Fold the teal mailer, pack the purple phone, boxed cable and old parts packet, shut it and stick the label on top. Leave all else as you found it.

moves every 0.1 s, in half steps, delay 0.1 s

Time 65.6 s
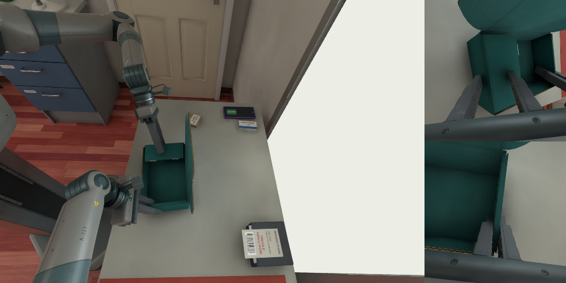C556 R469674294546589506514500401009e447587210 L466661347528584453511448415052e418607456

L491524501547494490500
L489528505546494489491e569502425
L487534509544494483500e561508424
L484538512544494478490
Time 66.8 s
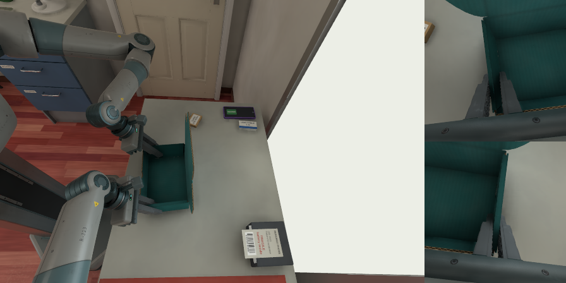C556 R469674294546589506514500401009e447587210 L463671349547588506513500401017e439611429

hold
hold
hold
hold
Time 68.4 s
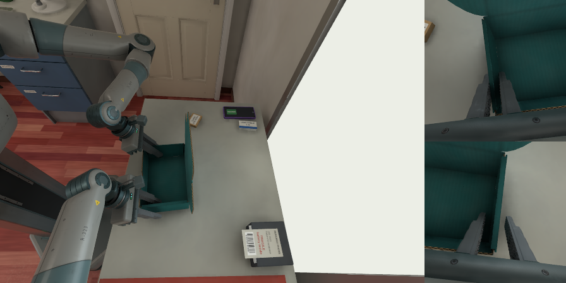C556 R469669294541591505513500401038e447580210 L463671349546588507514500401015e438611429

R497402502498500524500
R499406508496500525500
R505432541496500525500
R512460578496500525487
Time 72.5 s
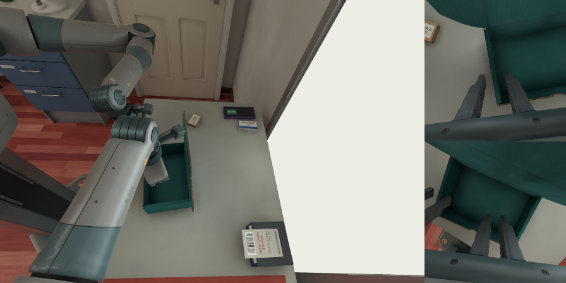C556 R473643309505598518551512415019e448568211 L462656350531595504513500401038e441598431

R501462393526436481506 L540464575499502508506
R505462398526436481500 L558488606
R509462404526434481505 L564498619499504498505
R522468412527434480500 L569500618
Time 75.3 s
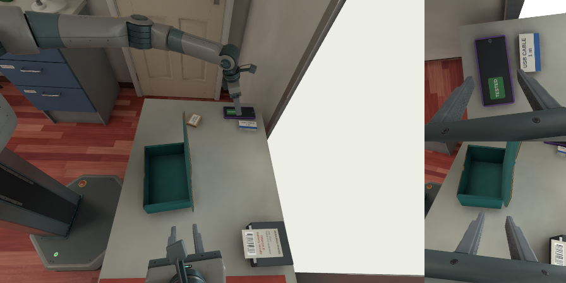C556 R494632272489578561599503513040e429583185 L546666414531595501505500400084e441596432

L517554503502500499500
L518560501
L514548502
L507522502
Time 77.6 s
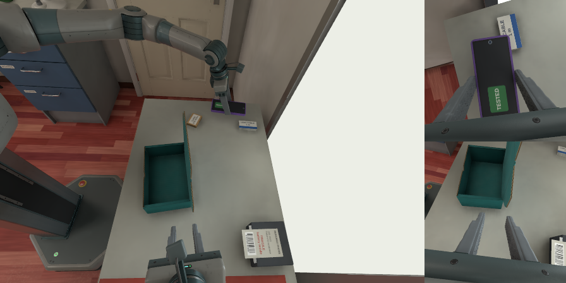C556 R494632272489578561599503513040e429583185 L528661406532595496484501401076e430593448

L364478446498540501500
L364478446500540503500
L362480447500540503500
L364480448500540503500e449490545
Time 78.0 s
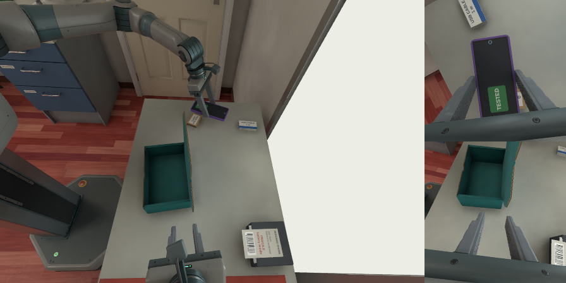C556 R494632272489578561599503513040e429583185 L505657397530595489462501408076e420593459

L364480448498540501500e451488541
L365478447498540501500e456488535
L364480446498540501500e461490528
L366480442500542503500e469492522
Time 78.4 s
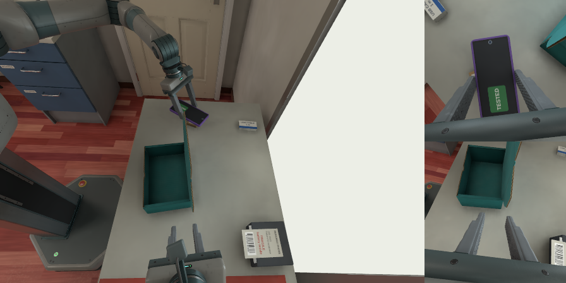C556 R494632272489578561599503513040e429583185 L483654389526595482442501418076e411591466

L377482426500544503500e490496507
L396482408500546500500e518500487
L428486387500548500500
R499500498 L460490371500548500500
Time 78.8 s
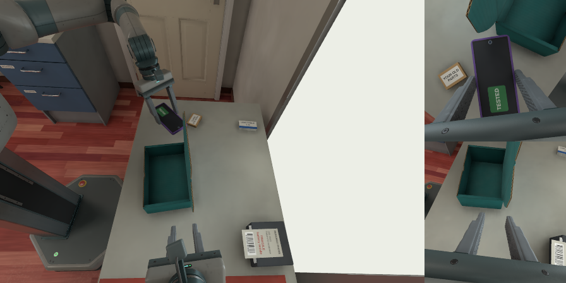C556 R494632272489578561599503513040e429583185 L465652375521595476423501436076e412590466

L492494360498546501500
L511496359498542501500
L521496359500538500500
L524496359500538500500e598506387
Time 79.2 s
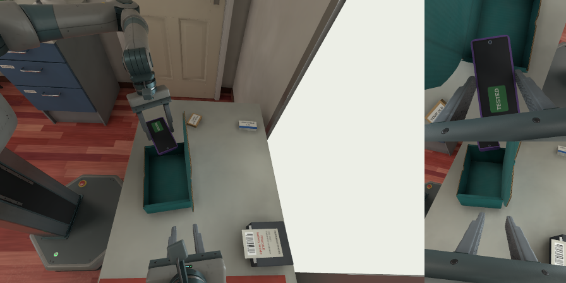C556 R494632272489579561599503513040e429583185 L466652349512595472408500460076e428593451

L525498361499538498500e590504383
L524500364499538498500
L519530387499532498500
L514564418499524498500
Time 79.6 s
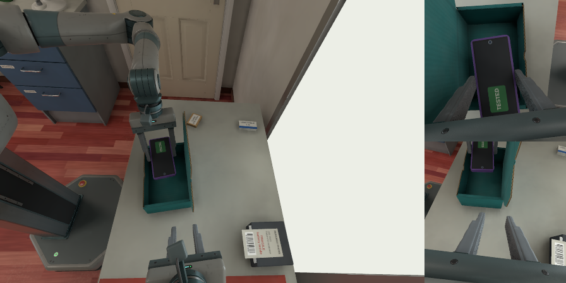C556 R494632272489578561599503513040e429583185 L470654327506595470402500480076e442594431

L507602455
L500622483
L499608498
L496578505
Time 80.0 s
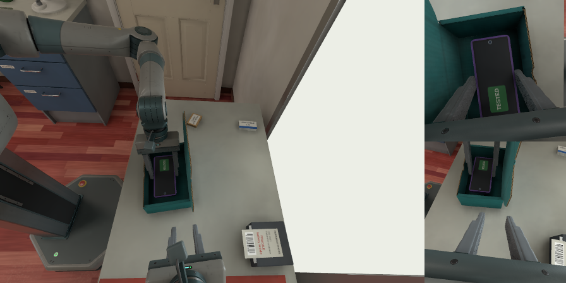C556 R494632272489578561599503513040e429583185 L471671323505595469401500484076e443605425

L498540504
L498516504500500500512
L497504502
hold
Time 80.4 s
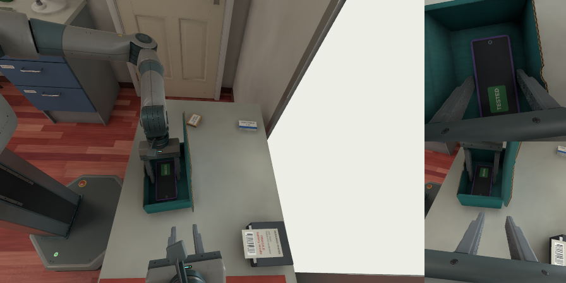C556 R494632272489578561599503513040e429583185 L471676323505595469401500484088e442608425

hold
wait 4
L498498504
hold
hold
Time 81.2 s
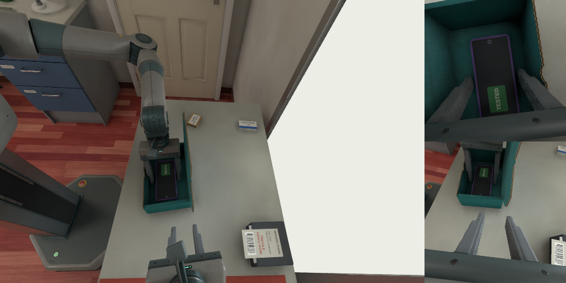C556 R494632272489578561599503513040e429583185 L471676323505595469401500484088e442608425

hold
L498452501e508470501
L497406502e515444504
L498368507e517424510
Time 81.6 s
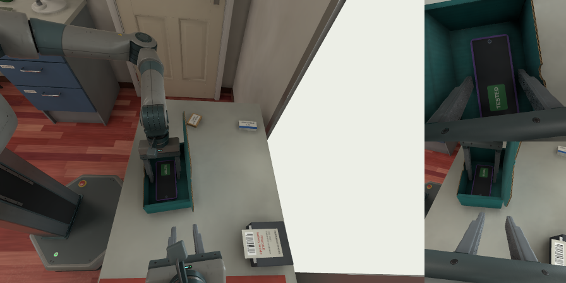C556 R494632272489578561599503513040e429583185 L471670323505595469401500484088e443605426

L493370517500498500500e510426517
L488402551499486498500
L480440591499474498497
L473474623498464497500
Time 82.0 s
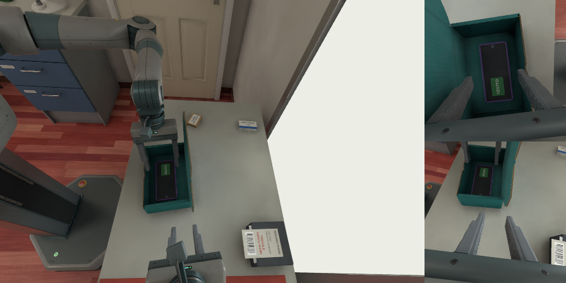C556 R494632272489578561599503513040e429583185 L469652332509595469403501475085e441594433

L471490637496462498500
L472496639496462498500
L474498638499460498500
L486500637499458498500
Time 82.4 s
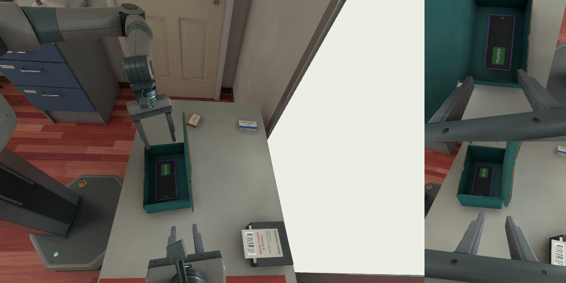C556 R494632272489578561599503513040e429583185 L465651353516594470410502456085e426594453

L503500634499456498497e405486587
L541504621498452497500e425486564
L575506604498452497500
L607510576498452497500
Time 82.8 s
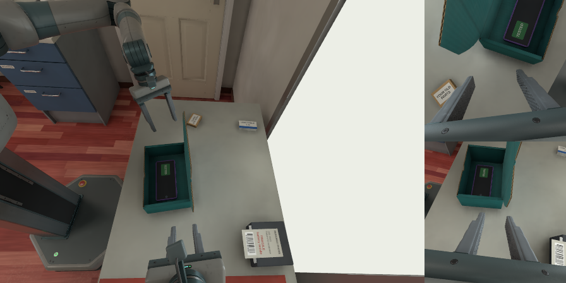C556 R494632272489578561599503513040e429583185 L470652374525593474425502434082e412592465

L625512553498456497500
L635512536499460496500
L637512529499460496497
L637510529499460496500
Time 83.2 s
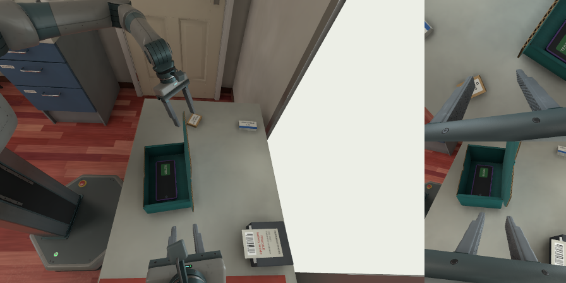C556 R494632272489578561599503513040e429583185 L492654382532593480444502417079e417594461

L637510529499460496500e560510444
L637510529498462494500e561506441
L637510529498462494500
L637510529498462494500
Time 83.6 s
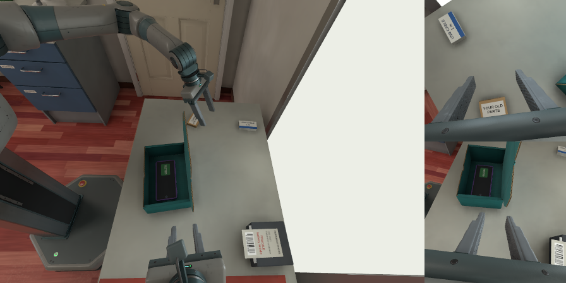C556 R494632272489579561599503513040e429583185 L518657387538592488466501406079e426595453

L637510529499460496497
L637510529499460496500
L635514526499462496500
L624534521498468494500e564512397
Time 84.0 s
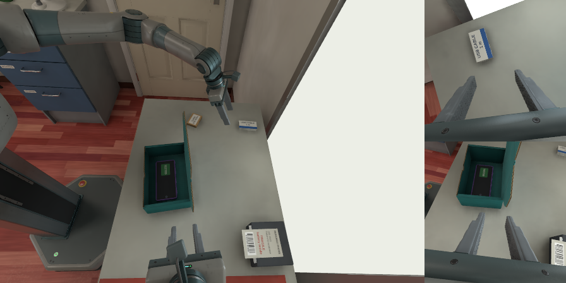C556 R494632272489579561599503513040e429583185 L541660392541591495488500401076e437596439

L605552515499476496500
L567546508
L534526502
hold
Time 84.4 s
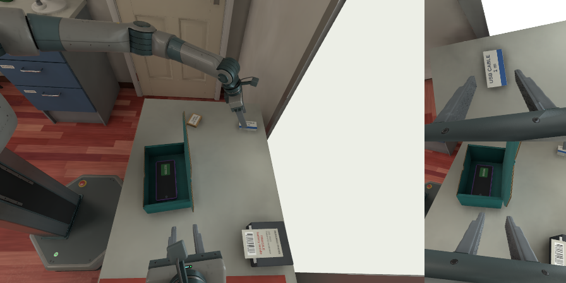C556 R495632272489578561599503513040e429583185 L552667394541591498496500400076e444599426

L499498498
hold
hold
L512526496
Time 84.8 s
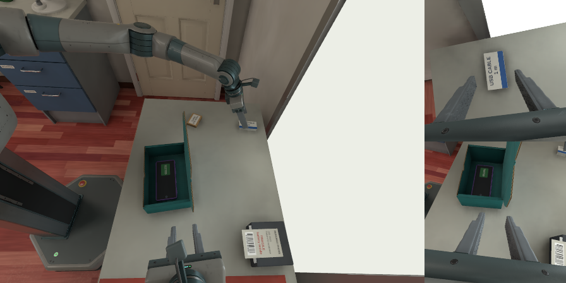C556 R494632272489578561599503513040e429583185 L553667394542591499496500400076e444599426

L524550495499500498500
L526558496
L519544499
L508522501
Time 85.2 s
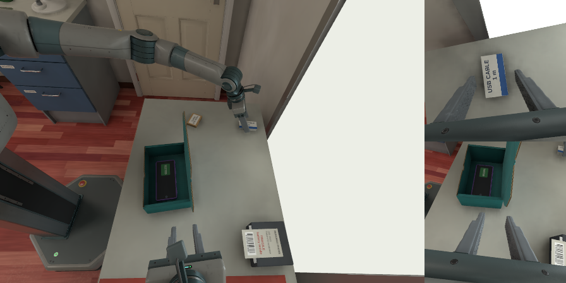C556 R494632272489578561599503513040e429583185 L557675393542591498496500400076e446603419

hold
hold
hold
L497498500500500500465
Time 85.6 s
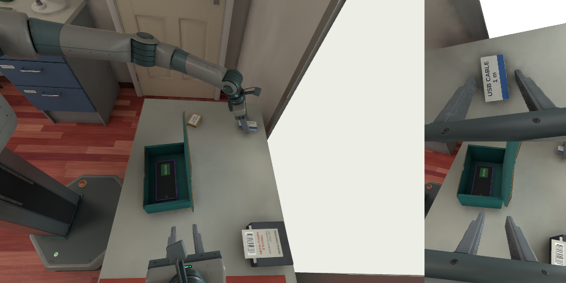C556 R494632272489578561599503513040e429583185 L557676393543590498496500400076e446603418

hold
L497498500
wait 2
L498498501500500500496
hold
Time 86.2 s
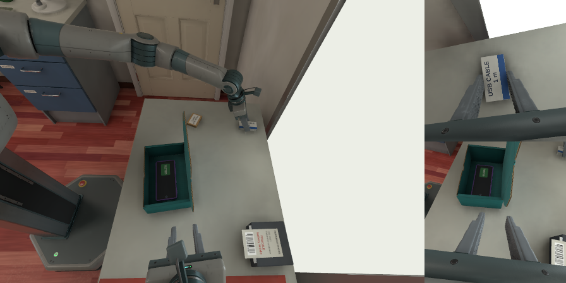C556 R494632272489578561599503513040e429583185 L557676393543590498496500400044e447603417

hold
hold
L487452499502500499505
L474412499
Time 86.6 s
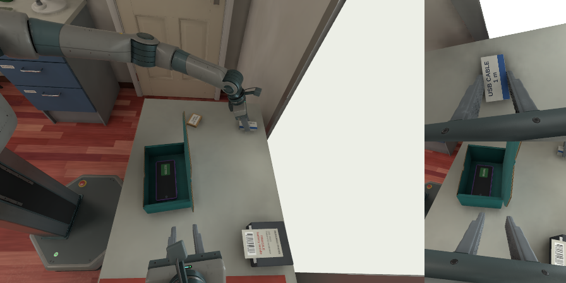C556 R494632272489578561599503513040e429583185 L557675393542591498496500400044e446603418

L443398497500498500500e477458574
L411420493e461468590
L381448490498496501500e449482599
L366462489498496501500e443490596
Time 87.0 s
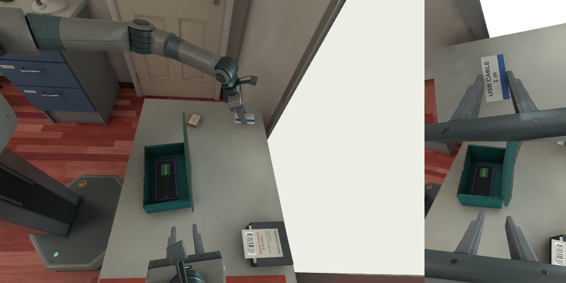C556 R494632272489578561599503513040e429583185 L546661392544590499498500400044e441597433

L360468488498496501500e442494587
L357470488500496503500e444496576
L356470486500496503500e447496566
L356470486500494503500e449494559
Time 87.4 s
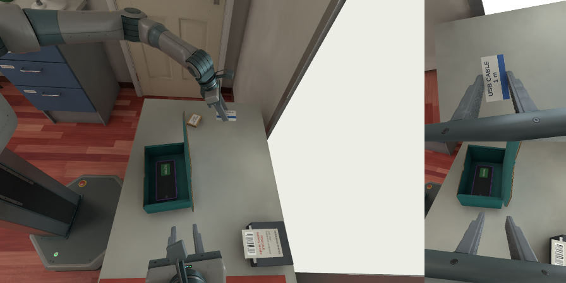C556 R494632272489578561599503513040e429583185 L523655390544590500500500400044e430596448

L356472486e450490556
L356476486500494503500e454492549
L355482484e458496541
L355486481500494503500e461498535
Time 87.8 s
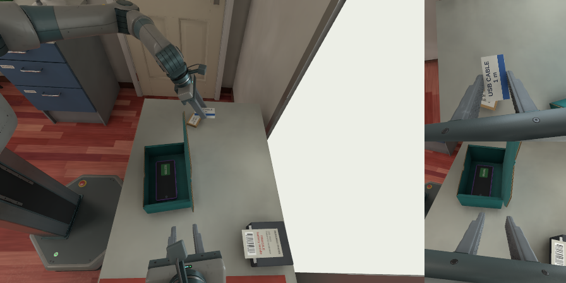C556 R494632272489578561599503513040e429583185 L496651387544590502504500400044e422594457

L356492479e469502525
L357496473500494503500e475508520
L365500454500494503500e500514497
L379500432500494503500e531520468
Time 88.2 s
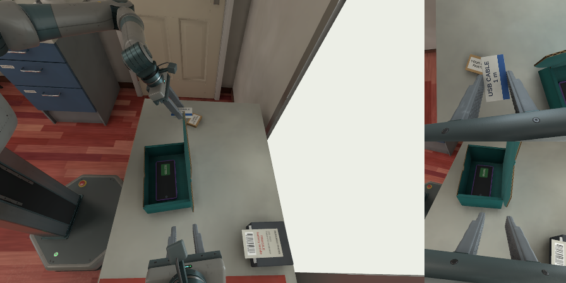C556 R494632272489578561599503513040e429583185 L473650382543590503507500400044e417595461

L412502403501494502500e569526432
L449502382501494502500e596528398
L483502364500494500500e609528371
L504500359e609500361
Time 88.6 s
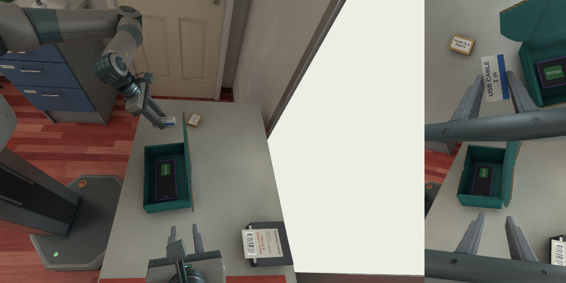C556 R494632272489579561599503513040e429583185 L465651366543590505510500401044e430599447

L514498356498496501500e603476356
L519498360500496500500e594456357
L519500360498496501500e580456355
L520500361499496498500e568454359
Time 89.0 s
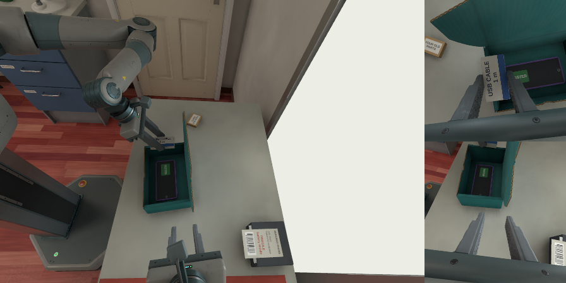C556 R494632272489578561599503513040e429583185 L468651342542590506513501401044e447594422

L520500361497496500500e554468360
L519500363499496498500e542484361
L517520377498496501500e526514372
L514546396499496498500e514532393
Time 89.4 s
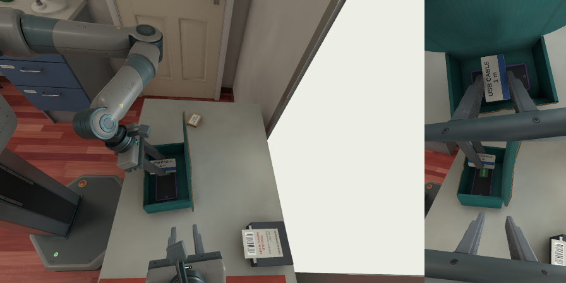C556 R494632272489578561599503513040e429583185 L472652319542591507516501401044e455590398

L509584434
L504612468
L500604493
L497578502
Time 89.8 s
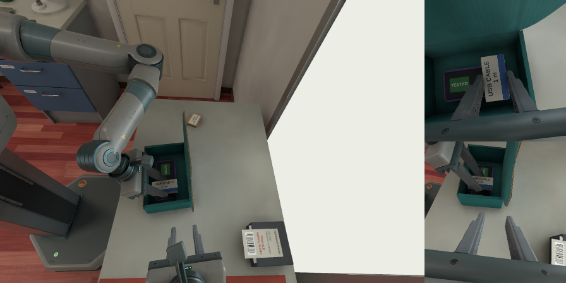C556 R494632272489578561599503513040e429583185 L473668310542590508517500401044e454600389

L498540504
L497516502500500500513
hold
hold
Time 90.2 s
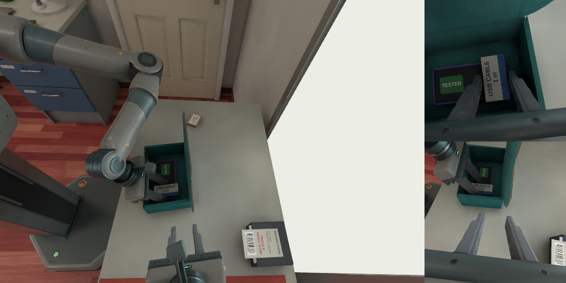C556 R494632272489578561599503513040e429583185 L473673310542590507517500401057e453604389

hold
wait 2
L498450501e508466501
L499406506500500500503e514440505
L501374519500502503500e515420524
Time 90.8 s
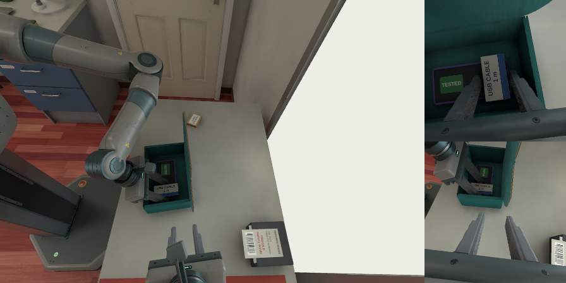C556 R494632272489578561599503513040e429583185 L473667310543590507517500401060e454600389

L499384543499506506505e507428547
L503420579500512510500e494444591
L506458614501518514505
L508486637503522518500
